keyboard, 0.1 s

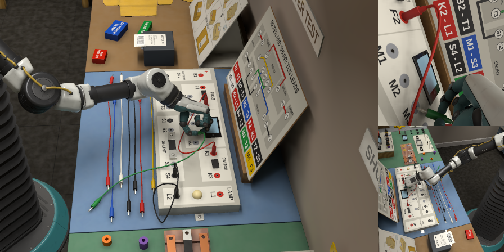R 71 1075 1075, 24 85 -48, 93 -7 36, 0, tips 18 35 107, 20 55 108, 7 45 63, -11 43 55, -22 42 50. Base. Camera 1131, 2 69 72, 100 -3 0

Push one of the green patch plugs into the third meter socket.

> a1 r2 w1 k3 l1 x1
